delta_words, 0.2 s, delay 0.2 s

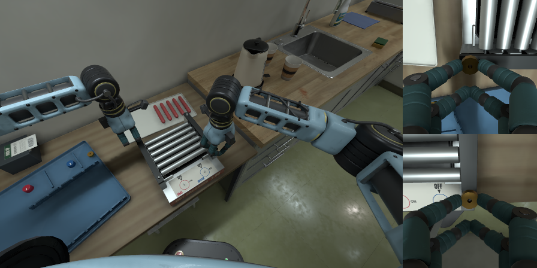R 51 484 293, 1 100 -1, 84 0 55, 14, tips 18 -15 130, 19 15 131, -19 5 127, -19 -5 127. L -235 484 332, 0 100 -1, 55 -1 -83, 14, tips 19 15 131, 19 -15 131, -19 -5 127, -19 5 127. Base. Camera 1345, 0 81 59, 100 0 0

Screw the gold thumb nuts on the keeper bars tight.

R left 8 near 3 cw 25 close 14t501519491i500469483m500481489r500519489 L left 1 away 2 cw 6 close 14t500479490i501531482m500520488r500481488 B500500500
